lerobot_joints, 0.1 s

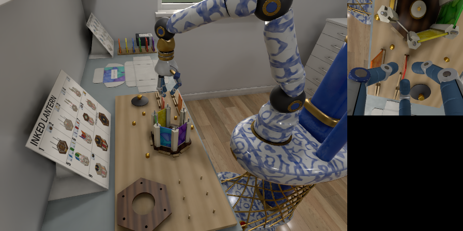R joints 6 22 -26 96 11 66 -21, 462 -201 190, -3 2 -100, 97 -25 -3, 26, tips 0 -21 146, 18 10 147, -18 10 147. Torso joints 494. Base. Camera 584 487 639, -17 -75 -64, -98 19 3
{"j1.pos": 6.3, "j2.pos": 22.4, "j3.pos": -26.1, "j4.pos": 96.5, "j5.pos": 10.8, "j6.pos": 65.5, "j7.pos": -20.8, "grip.pos": 18, "thumb_x.pos": 0.0, "thumb_y.pos": -20.9, "thumb_z.pos": 146.3, "index_x.pos": 18.0, "index_y.pos": 10.4, "index_z.pos": 146.6, "middle_x.pos": -18.1, "middle_y.pos": 10.1, "middle_z.pos": 146.7, "t1.pos": 494.3, "forward.pos": 0.0, "left.pos": 0.0, "turn_left.pos": 0.0}

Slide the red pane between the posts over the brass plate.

{"j1.pos": 13.0, "j2.pos": 26.6, "j3.pos": -24.0, "j4.pos": 91.2, "j5.pos": 11.2, "j6.pos": 65.5, "j7.pos": -36.3, "grip.pos": 18, "thumb_x.pos": 0.0, "thumb_y.pos": -21.0, "thumb_z.pos": 146.3, "index_x.pos": 17.6, "index_y.pos": 10.8, "index_z.pos": 146.0, "middle_x.pos": -18.0, "middle_y.pos": 10.5, "middle_z.pos": 145.9, "t1.pos": 494.3, "forward.pos": 0.1, "left.pos": -0.2, "turn_left.pos": 0.0}
